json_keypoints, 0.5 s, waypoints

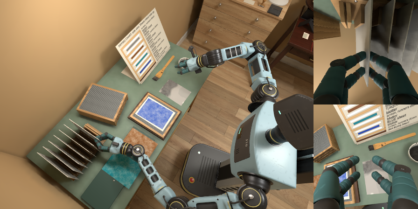R 504 -302 1051, 67 -5 -74, -38 -88 -28, 24, tips 18 -20 131, 19 20 131, -19 20 131, -19 -20 131. L 767 211 932, 99 5 -9, -5 100 0, 0, tips 19 8 131, 19 -5 130, -19 -7 130, -19 6 131. Base. Camera 428 355 1853, 13 -44 -89, -93 -36 4
{"right": {"points": [423.6, -295.7, 1140.3, 512.1, -282.5, 1057.4, 495.5, -321.1, 1045.2], "thumb": [18.2, -19.8, 131.2], "index": [18.6, 20.2, 131.1], "middle": [-18.6, 20.1, 130.8], "ring": [-18.6, -19.8, 130.8]}, "left": {"points": [647.3, 205.0, 942.4, 766.1, 221.3, 932.2, 767.2, 201.3, 932.2], "thumb": [18.6, 7.6, 130.5], "index": [18.6, -5.5, 130.3], "middle": [-18.6, -7.1, 130.3], "ring": [-18.6, 6.0, 130.6]}, "base": [0.0, 0.0, 0.000]}

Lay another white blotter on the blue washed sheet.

{"right": {"points": [422.8, -295.3, 1140.6, 511.6, -281.9, 1057.9, 494.9, -320.8, 1045.5], "thumb": [18.2, -19.5, 131.2], "index": [18.6, 20.4, 131.2], "middle": [-18.6, 19.3, 131.3], "ring": [-18.6, -19.7, 130.7]}, "left": {"points": [622.4, 235.3, 986.8, 742.0, 226.2, 976.1, 738.8, 206.5, 976.1], "thumb": [18.6, -7.7, 122.1], "index": [18.6, 15.7, 117.3], "middle": [-18.6, 14.1, 118.0], "ring": [-18.6, -16.1, 116.8]}, "base": [-0.2, -0.2, 0.000]}
